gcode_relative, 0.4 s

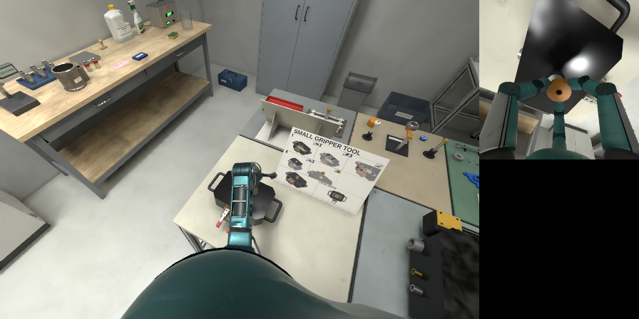R 526 -140 149, 8 5 -100, -72 69 -2, 32, tips 0 -25 150, 21 12 150, -20 11 150. Base. Head -12 52. Camera 104 -16 913, 60 -13 -79, -21 -98 0

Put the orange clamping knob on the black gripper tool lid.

G91 G1 X10.3 Y7.5 Z-3.0 A-2.7 B3.4 C1.5 S17.1
M100 (middle) 1.0 0.5 0.0
